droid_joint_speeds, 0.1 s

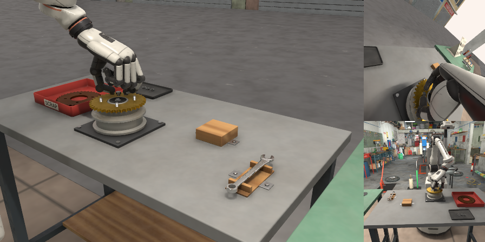R joints -17 8 114 -61 65 78, 589 41 82, -1 0 -100, 59 -81 -1, 8, tips 24 45 154, 25 88 157, 9 62 105, -14 57 94, -30 56 84. Torso joints 409. Base. Camera 18 -751 409, 66 64 -39, 69 -73 -1

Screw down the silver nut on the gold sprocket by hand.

[0.38, -0.34, 0.40, 0.67, -1.40, -1.36, 0.94, 0.000, 0.000, 0.000, 0.000, 0.000, 0.000, 0.000, 0.000, 0.000, 0.000, 0.000, 0.000, 0.000, 0.000, 0.000, 0.000, 0.000, 0.000, 0.00]
